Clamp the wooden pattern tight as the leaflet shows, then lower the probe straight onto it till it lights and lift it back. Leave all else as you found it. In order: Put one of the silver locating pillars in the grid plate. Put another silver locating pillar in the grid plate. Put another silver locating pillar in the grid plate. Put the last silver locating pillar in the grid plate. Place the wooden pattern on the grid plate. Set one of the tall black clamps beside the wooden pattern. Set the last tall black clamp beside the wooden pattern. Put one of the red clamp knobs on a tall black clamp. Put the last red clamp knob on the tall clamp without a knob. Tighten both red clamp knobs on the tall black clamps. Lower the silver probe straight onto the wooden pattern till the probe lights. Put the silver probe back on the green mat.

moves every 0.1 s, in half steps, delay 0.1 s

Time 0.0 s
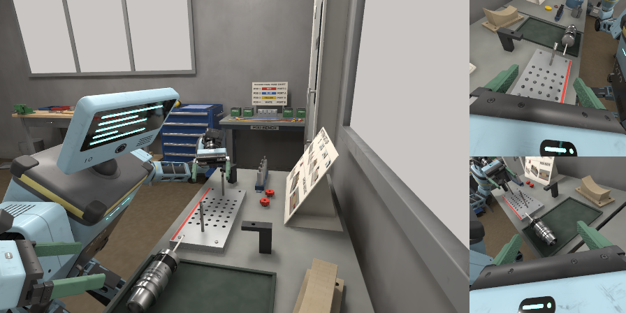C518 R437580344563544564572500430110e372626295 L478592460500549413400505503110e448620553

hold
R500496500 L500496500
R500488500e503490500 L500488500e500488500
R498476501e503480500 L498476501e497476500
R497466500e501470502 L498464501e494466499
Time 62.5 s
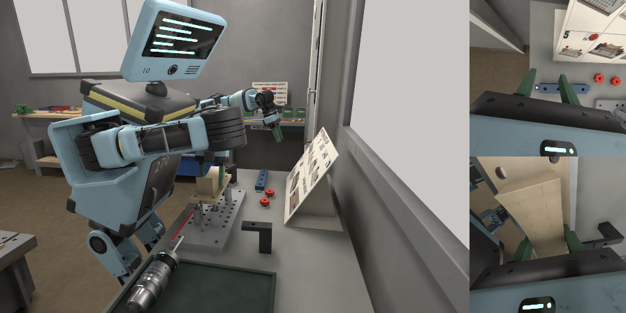C518 R480597456493596474597501477056e495532395 L556583554535593486462500407045e475543608

R503506500
R501508502
R500508500
R500508500
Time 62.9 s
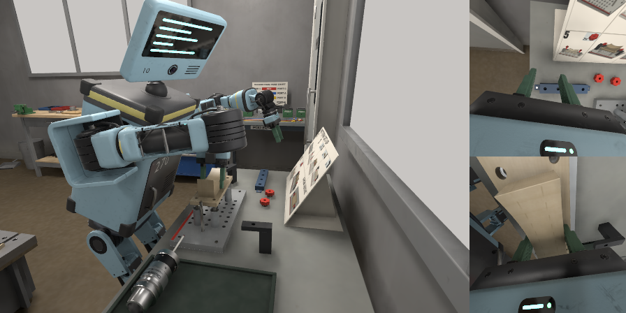C518 R480599456493596474597501477056e495533395 L556583554535593486462500407045e475543608

R500508500
R498508501
R500508503
R501508502
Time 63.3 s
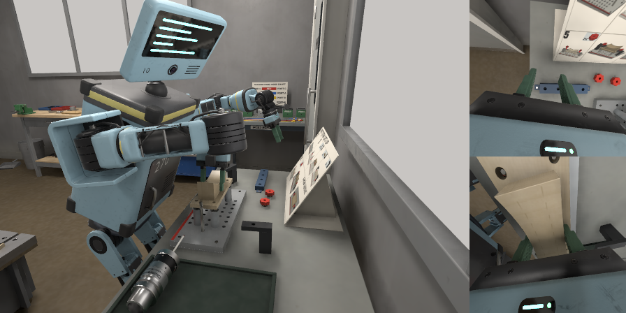C518 R480601456493596474597501477056e495534396 L556583554535593486462500407045e475543608

R500508500
R500508500
R500508500
R500508500
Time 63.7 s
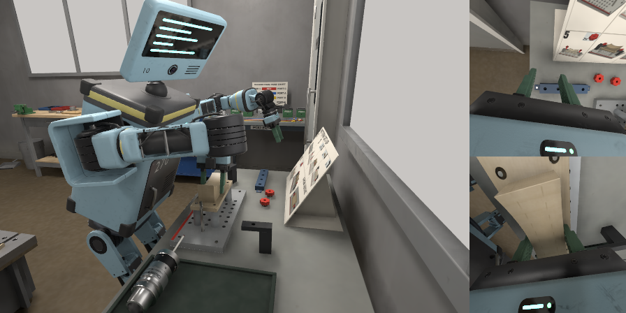C518 R480603456493596474597501477056e495536396 L556583554535593486462500407045e475543608

R500508500
R500508500
R500498500
hold
hold
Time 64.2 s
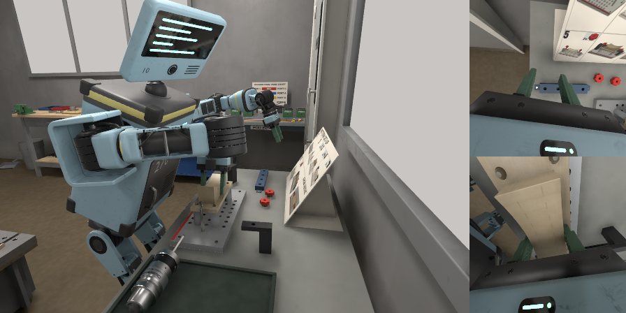C518 R480604456493596474597501477056e495536396 L556583554535593486462500407045e475543608

hold
hold
hold
R500500500500500500522
hold
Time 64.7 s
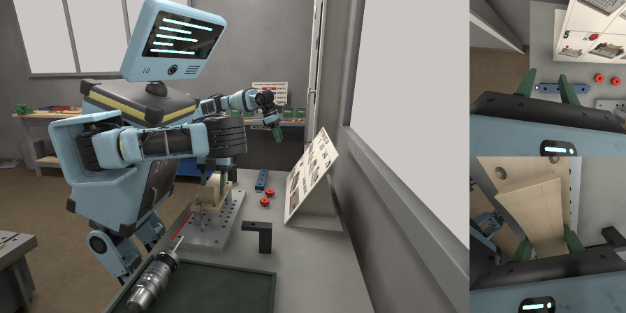C518 R480604456493596474597501477063e495536396 L556583554535593486462500407045e475543608

hold
hold
R501498502 L500500497
R501480502 L499500478
R500456500500502500500 L500502456500498500509
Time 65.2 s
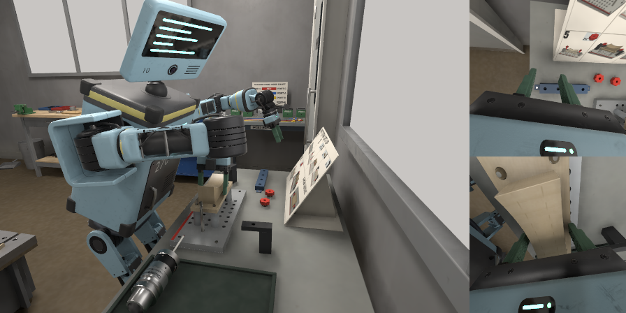C518 R480603456493596474597501477078e495535396 L556583554535593486462500407045e476543608

R501432492503508498500 L500504428500496500500
R505416484508516497500 L498506405501494502500
R513424461510524497500 L496506396501494502500
R524442435514530495500 L496506394500494500500e569488449
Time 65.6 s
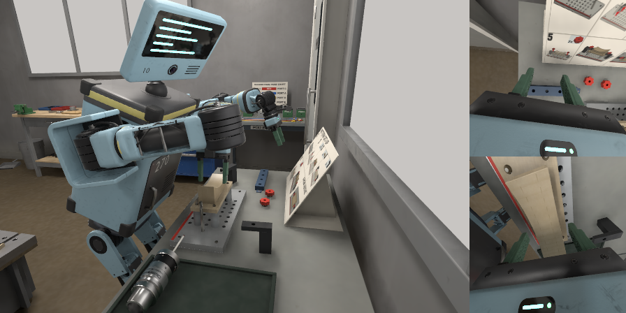C518 R481588454493597479595500468078e492527387 L555584537535593488465500406054e488541601

R530466416517536493500 L498508392500494500500e569484445
R533484409516540491500 L498506395501494502500e568482438
R538494406516542488500 L496506394500492503500
R539500404515544487500 L498506395498492501500
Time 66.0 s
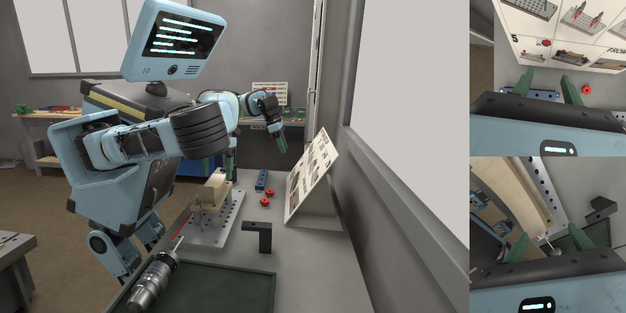C518 R488581435495600492582500443078e479528361 L555585514535593490470501405054e503538587

R536504404517546485500e411518399 L498506395500492500500
R536504404515548484500 L498506395501492502500
R541502403513548481500 L496506394501492502500
R541502403511546482500 L498508395498494501500
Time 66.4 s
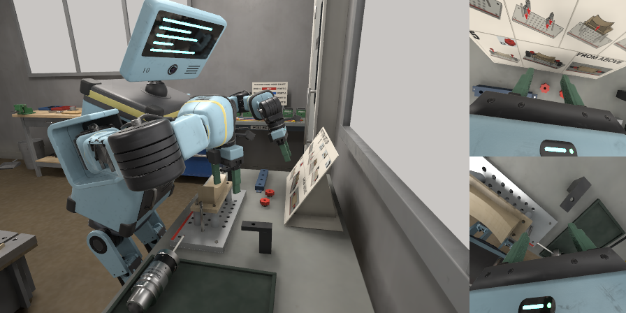C518 R496582414506600505557500418078e459533340 L554586491535593492476500403054e516537567

R541500403510544480500 L498506395498494501500e535492402
R540502402507544480500 L498506395500492500500
R538502400505544479500 L498504395500492500500
R538500400503540480500 L496506396501494502500
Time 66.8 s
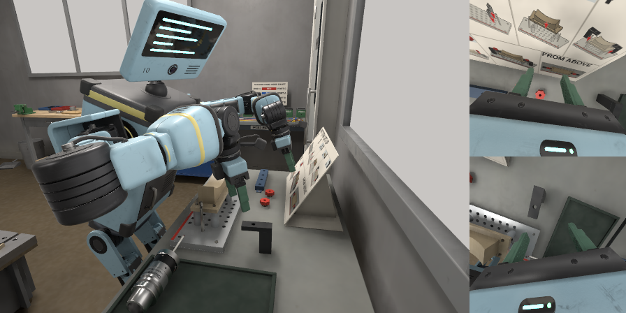C518 R505583393522597507526500404078e441538331 L554588467534594494482500402054e523536544

R540500402501536482500 L497506398500496500500
R538502406501532484500e453508487 L497506401498496501500
R529502422501524487500e464504492 L498504420498496501500
R520500443500516493500 L499504441
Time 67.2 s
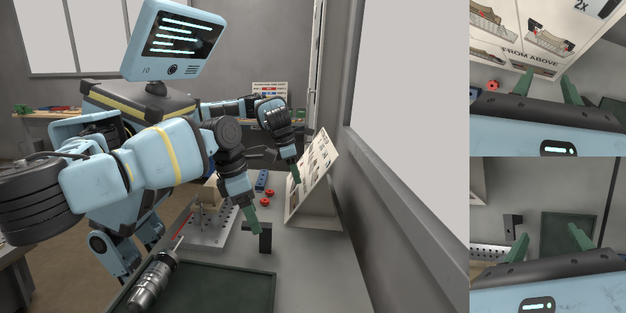C518 R512583374534594501503500400078e433540328 L553589448534594495485500401054e524537527

R512500472499508496500 L499502468499498498500
R504498492
L501500502
hold
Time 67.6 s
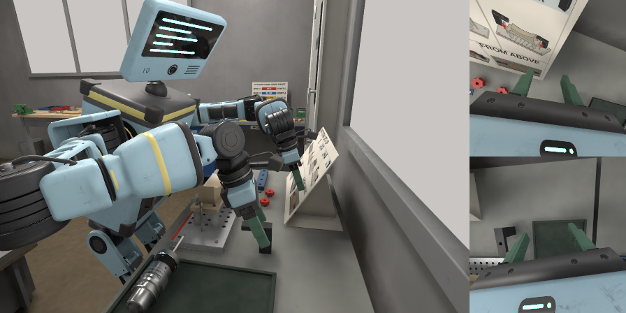C518 R515583366538592498495500400078e429541327 L553590440534594495487500401054e523537519

hold
B496497500
B487491500
B477484500
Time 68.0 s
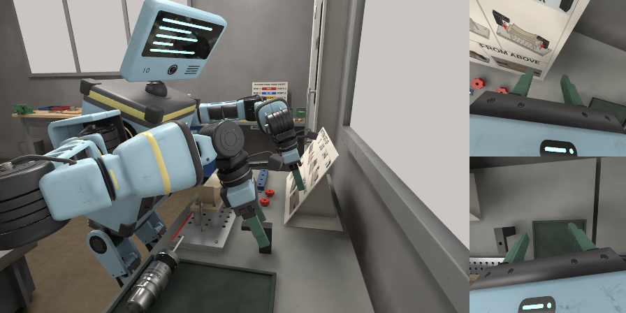C518 R514583366538593498495500400078e427540326 L552590439534594495487500401054e520537518

B468477501
B462472501
B457469500
B455467500
